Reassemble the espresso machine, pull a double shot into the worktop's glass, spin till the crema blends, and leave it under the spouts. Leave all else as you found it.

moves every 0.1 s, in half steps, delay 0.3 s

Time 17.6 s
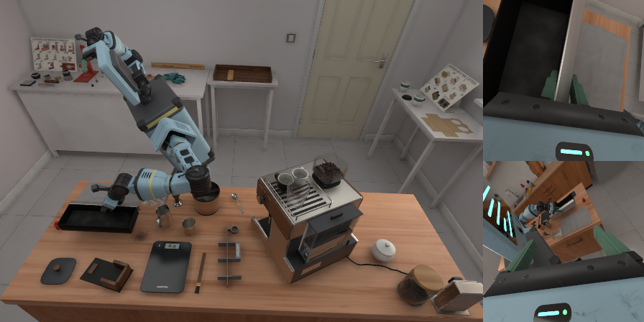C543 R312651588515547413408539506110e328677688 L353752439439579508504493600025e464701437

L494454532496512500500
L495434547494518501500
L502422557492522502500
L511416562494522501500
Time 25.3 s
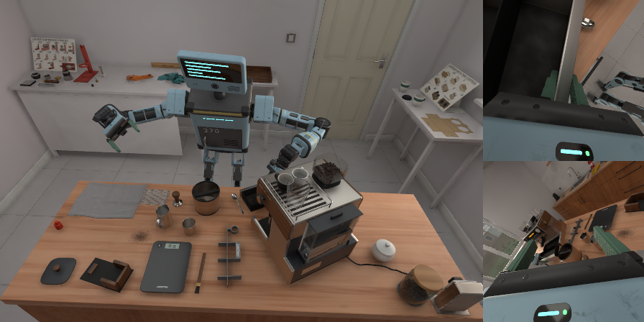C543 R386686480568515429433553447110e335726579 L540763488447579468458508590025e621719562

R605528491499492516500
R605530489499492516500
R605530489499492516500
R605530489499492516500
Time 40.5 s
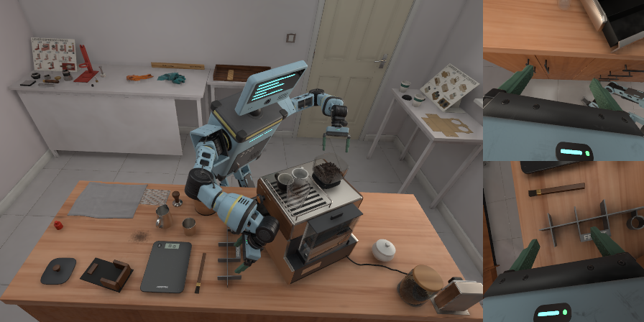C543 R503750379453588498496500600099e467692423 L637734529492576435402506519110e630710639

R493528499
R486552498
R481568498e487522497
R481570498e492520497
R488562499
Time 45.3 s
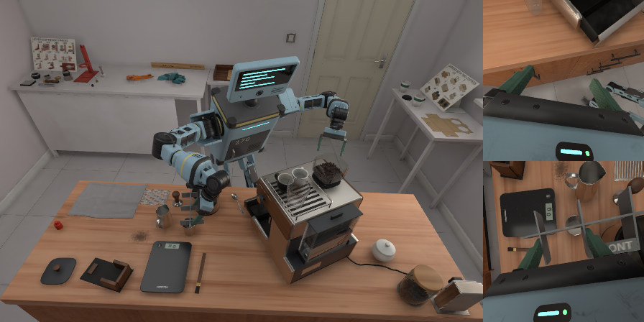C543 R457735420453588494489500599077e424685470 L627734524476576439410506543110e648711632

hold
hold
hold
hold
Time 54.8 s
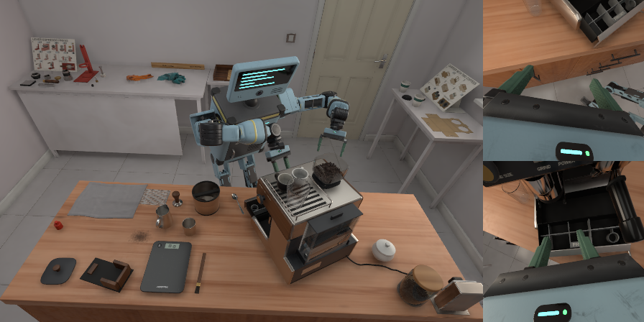C543 R558725474534575444413501450050e475668471 L627734523476576439410506543110e648710632

R424460449490492494500e383514504
R418466450490492494500e381526509
R416474453490492494500e381538514
R413482457491492496500e384558514
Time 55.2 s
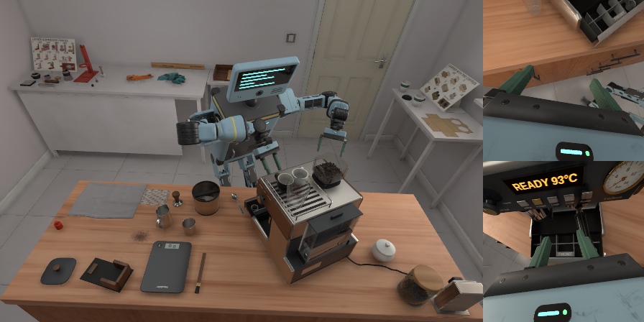C543 R544713463541569440417501444050e452667470 L627735523476576439410506543110e648710632

R410488461493494495500e388574519
R409492463493494495500e393572532
R415494469493496495500
R424498478495496496500
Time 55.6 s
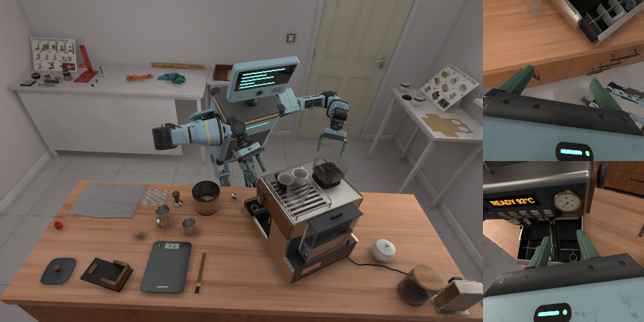C543 R525708453548563439421501439050e426676473 L627735523476576439410506543110e648710632

R445500485496496497500
R468500490
R486500494
hold
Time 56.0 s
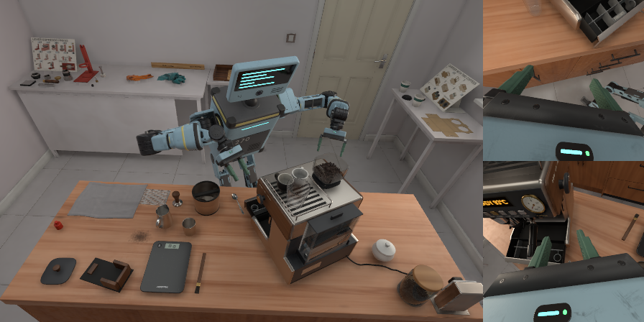C543 R507707447553558438423501436050e405690481 L627734523476576439410506543110e648710632

R500500500
hold
hold
B497498501
B492493504
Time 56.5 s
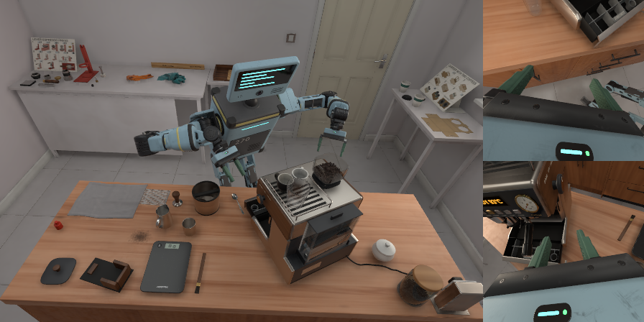C543 R504707446553557437424501436050e401694484 L627735523476576439410506543110e648710632

B487488507
B482483510
B477479513
B473475515
B469471517
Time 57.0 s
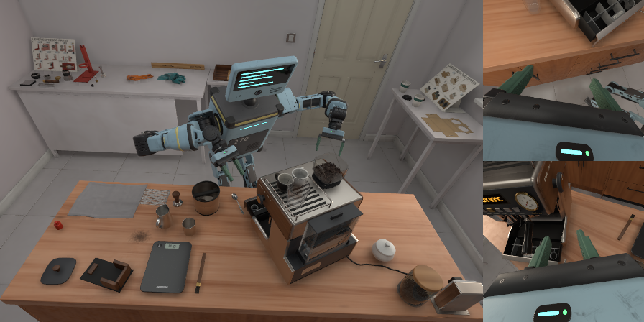C543 R502707448554557438424500435050e398694484 L624735526477576439410506542110e644710635

B466468519
B463466520
B461464521
B460463522
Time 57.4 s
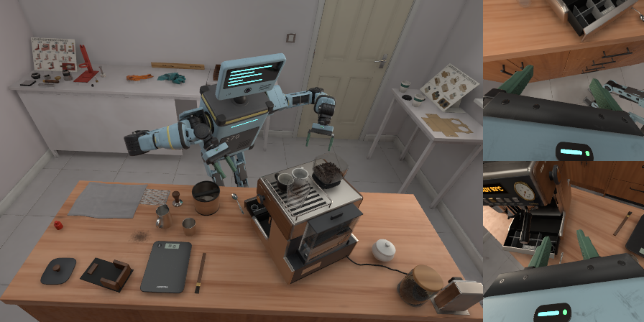C543 R493707452556557441427500432050e388694485 L612735536479576438408506538110e626710646

B460462522
B460462522
B461463522
B463466521
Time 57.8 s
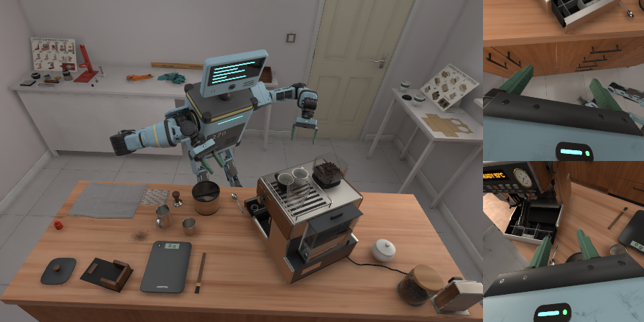C543 R479707459560557444432501427050e372694484 L592735550483576437406506532110e600710660

B465468519
B468470517
B471473516
B475477514
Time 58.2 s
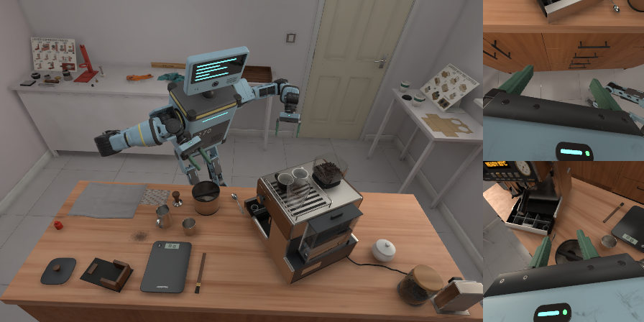C543 R465707464564557448437501423050e357694483 L572734563488576436404506526110e573710673

B480482511
B485487508
B490492505
B496496502
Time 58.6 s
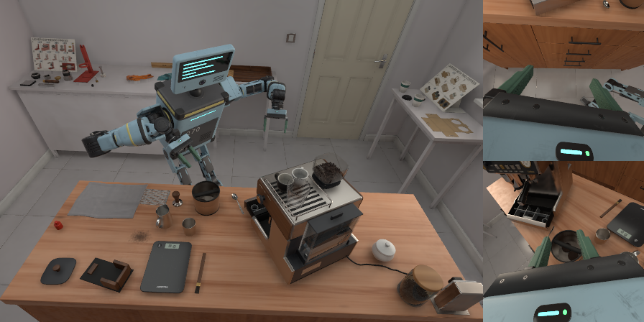C543 R454707468566557452441501420050e345694481 L556734571491576435402506521110e552710682

hold
hold
hold
hold
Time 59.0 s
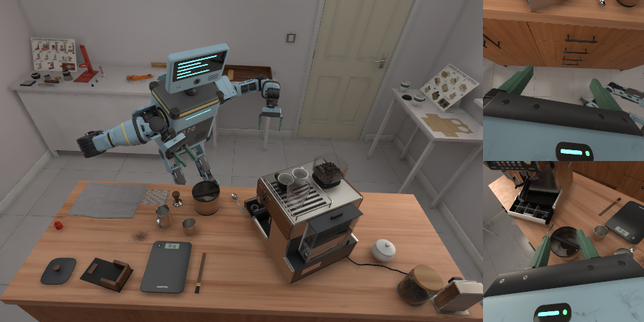C543 R450707469567557453442501419050e341694480 L550734575492576435402506519110e544710685

hold
hold
hold
R491496496500504500500
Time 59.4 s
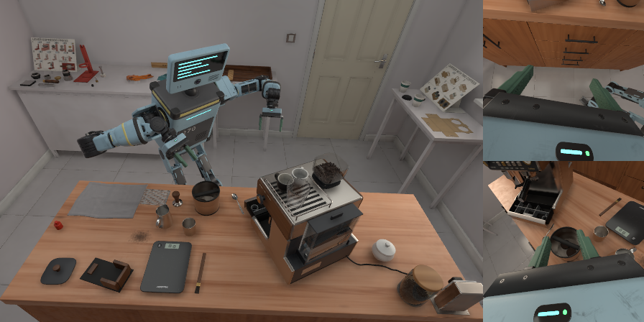C543 R451707469567557453442501419050e341694480 L551735574492576435402506519110e544710685

R475490490500510500500
R453480483500520500500
R434472476501528502500
R416468471501536502500
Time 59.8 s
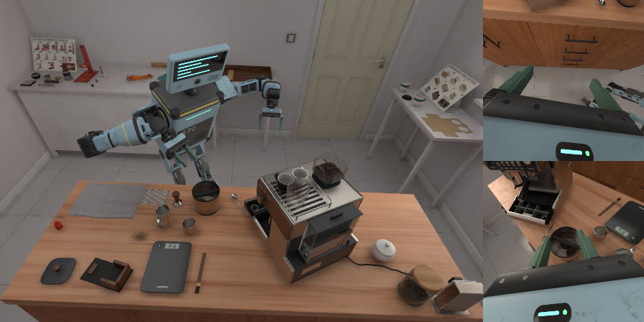C543 R450706469566557452441501419050e341694480 L551735574492576435402506519110e544710685

R400472468501542502500
R392482470501546502500
R389492471503548501500
R387504472503548501500
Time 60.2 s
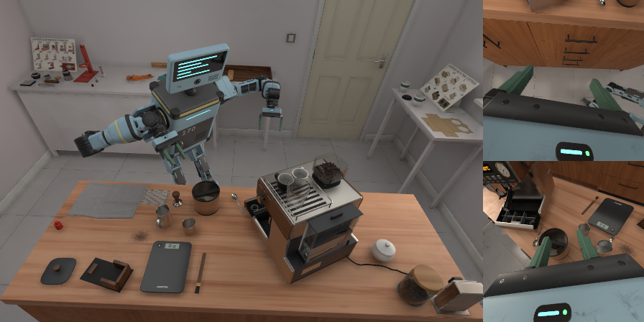C543 R436701464555558440426501432050e336696483 L550735574492576435402506519110e544710685

R386514475502546504500
R388522479502544504500
R392530481503544501500
R393536480503542501500e458538546 Le502500499
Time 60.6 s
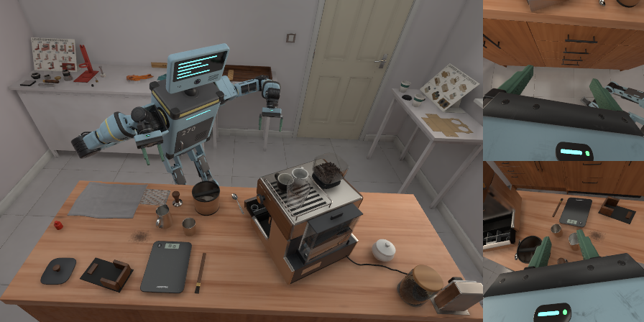C543 R412699458532559426408501461050e328702489 L550735574492576435402506519110e544710685

R394542482501540502500
R397544483501538502500
R401548481502536499500e459526566
R402550480502536499500e456514572
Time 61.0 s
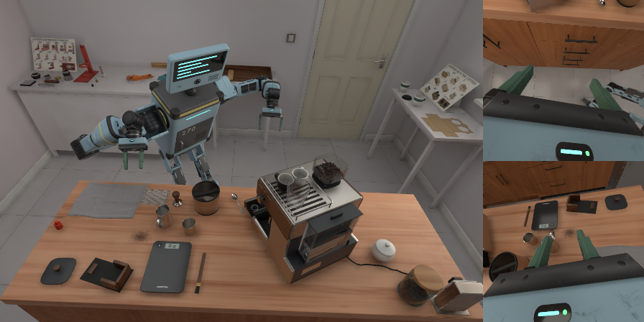C543 R388705454507561421400501492050e319711497 L550734574492576435402506519110e544710685

R401550483501534502500e463508573
R403550482501532502500e472512564
R405552481502530499500e480514557
R406554478502530499500e483510551
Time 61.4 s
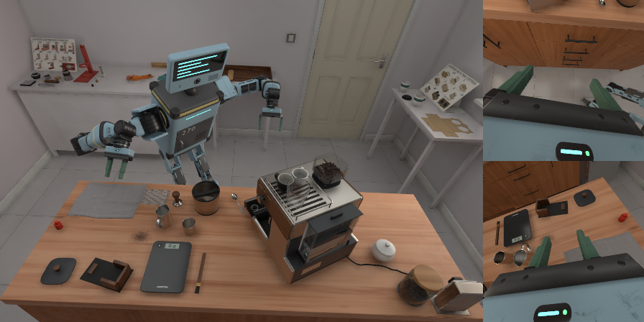C543 R366716450484562423402501520050e310717512 L550734574492576435402506519110e544710685

R408552478500530500500e486510543
R408552478500528500500e491508536
R409552477502526499500e491506531
R409554475502526499500e497504517
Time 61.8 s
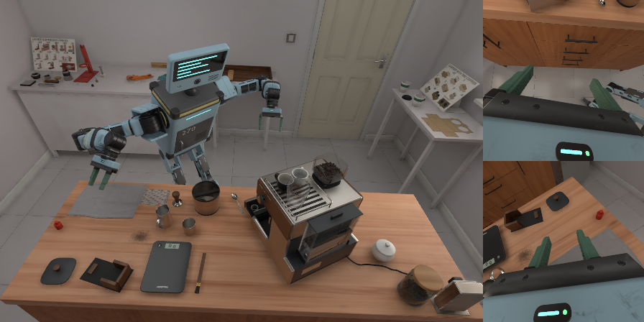C543 R345727446467563430410500543050e305720525 L550734574492576435402506519110e544710685

R412550473500526500500e498506510
R420546476500524500500
R428542478500520500500
R449528483500514500500
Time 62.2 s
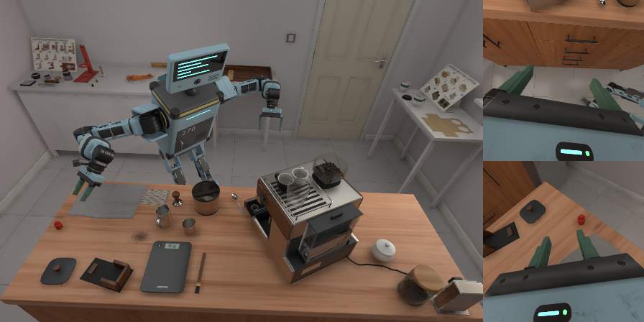C543 R325739441453564439421500561050e303721531 L550735574492576435402506519110e544710685

R470518490500508500500
R488508495500504500500
hold
hold
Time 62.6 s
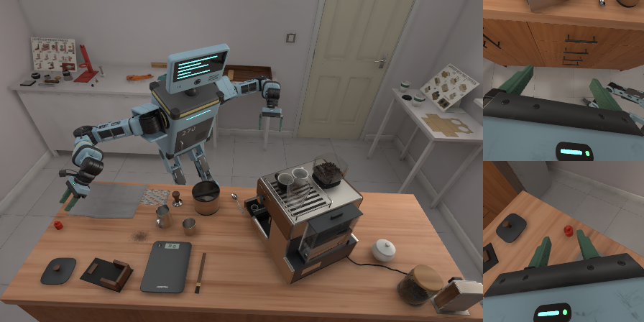C543 R309748436444564447431500572050e303721532 L550734574492576435402506519110e544710685

hold
R493508495
R483518489
R468532476e501510497
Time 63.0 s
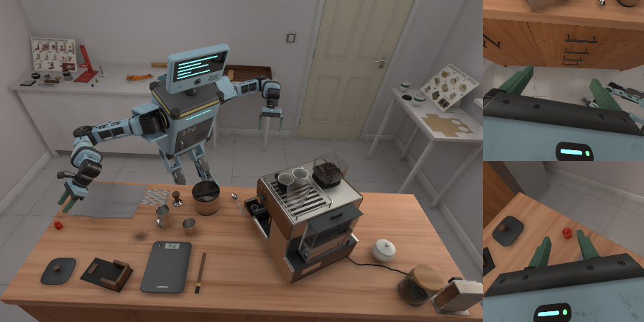C543 R308749436443564448432500573050e303721531 L550735574492576435402506519110e544710685

R457544468e503514489
R462550470499500498500
R473550478
R484538486500500500500
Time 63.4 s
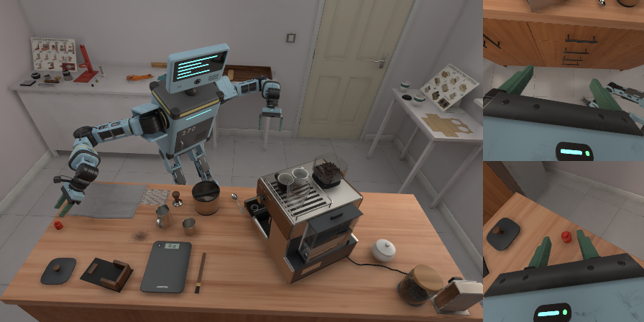C543 R302754432443564448432500574050e303722531 L550734574492576435402506519110e544710685

R491528491
R495514496
hold
hold
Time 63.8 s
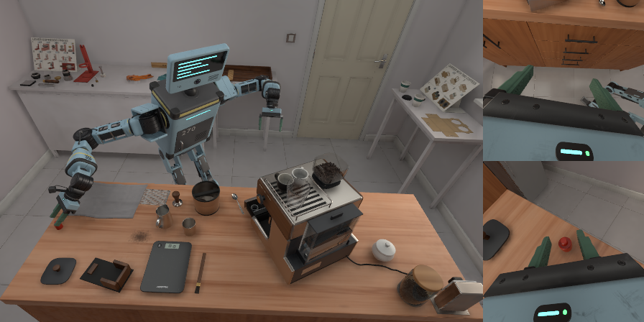C543 R297763427444564448432500574050e304723529 L550735574492576435402506519110e544710685

R501500502500500500460
R500500500500500500460
R500500500500500500460
R500500500500500500465
hold
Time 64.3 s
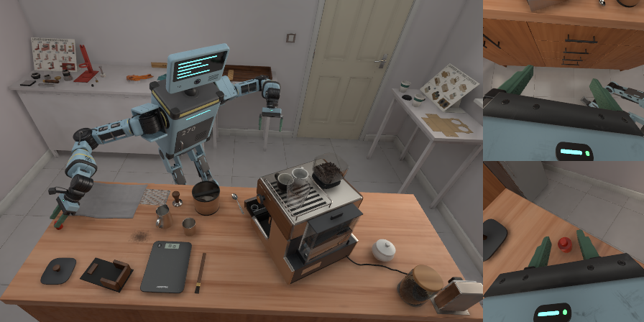C543 R297764427444564448432500574049e304723528 L550735574492576435402506519110e544710685

hold
hold
hold
R500488500
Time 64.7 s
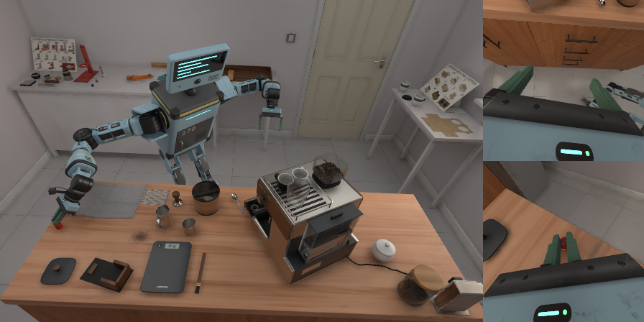C543 R297764427444564448432500574012e304723528 L550735574492576435402506519110e544710685

R500472500
R503446501e497498499
R512426501500498500500e499494498 Le500500500
R542426503500492500500e500488496
R572434506500486500500e503494489
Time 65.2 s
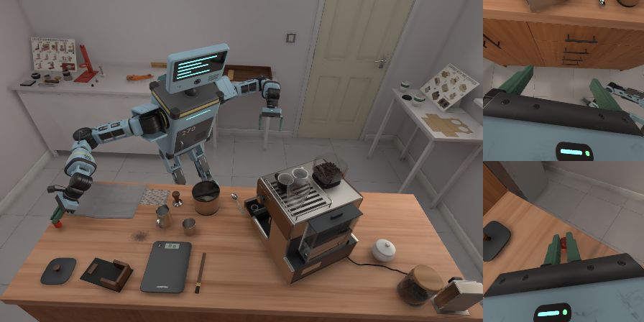C543 R297760427444564448432500574012e304722528 L550735574492576435402506519110e544710685

R589442506498484501500
R594446504498484501500
R595446501498484501500
R593446497500484500500
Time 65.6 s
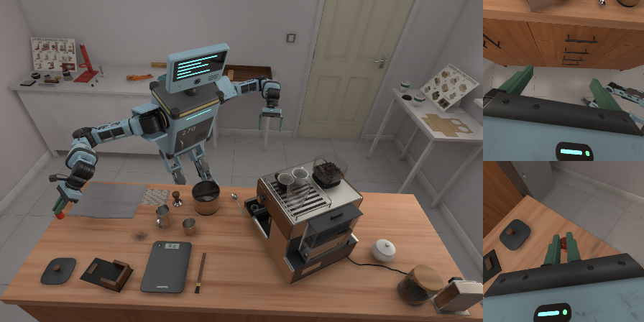C543 R308745428448564444427500568012e304721528 L550735574492576435402506519110e544710685

R593444493500484500500
R593444488497482499500e522490446
R592446487497482499500e527490443
R592448487498482501500e531482442
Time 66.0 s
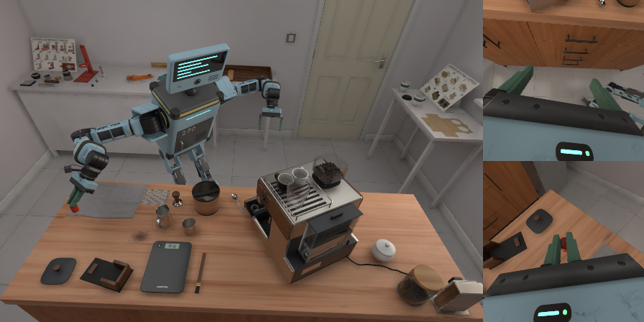C543 R328733428455563437419500559012e306718521 L550734574492576435402506519110e544710685

R595450488498482501500e535478437
R597452488497484499500
R600456489497484499500
R601462491500482500500
